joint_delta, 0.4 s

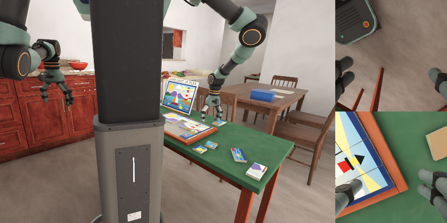R joints -42 54 91 54 -48 90, 189 -516 64, 0 1 -100, 1 -100 -1, 77, tips 0 -49 145, 12 45 146, -12 45 146. L joints -23 14 125 13 -102 -110, 290 276 185, 0 0 -100, 47 88 0, 103, tips 0 61 145, 12 -59 147, -12 -59 147. Torso joints 873. Base. Camera -624 73 422, 88 -34 -32, -34 -94 5

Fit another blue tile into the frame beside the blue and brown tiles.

R635497318601459742494t500502500i500495500m500493500 L500499500499499500501t500500500i500500500m500500500
